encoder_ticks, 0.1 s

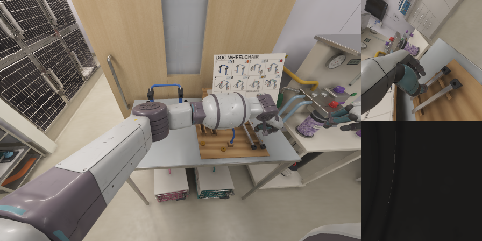R joints -4 54 49 113 95 -99 -69, 415 -599 1161, 32 -11 -94, 34 94 0, 18, tips 21 31 153, 23 85 155, 9 55 92. L joints 78 -12 -89 74 52 -51 -6, 565 -472 963, 34 1 -94, 1 100 1, 28, tips 21 -34 154, 33 -82 155, 9 -82 155. Torso joints 556. Head -3 47. Camera 124 -5 1536, 68 -3 -73, -5 -100 0
2006,2664,2605,3332,3132,917,1258,18,21,31,153,23,85,155,9,55,92,2934,1916,1039,2889,2637,1462,1976,28,21,-34,154,33,-82,155,9,-82,155,556,2015,2582

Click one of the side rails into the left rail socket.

2007,2664,2604,3331,3132,917,1258,18,21,32,153,23,85,155,9,55,93,2917,1913,1032,2867,2633,1489,1961,28,21,-34,154,33,-82,155,9,-82,155,557,2015,2582
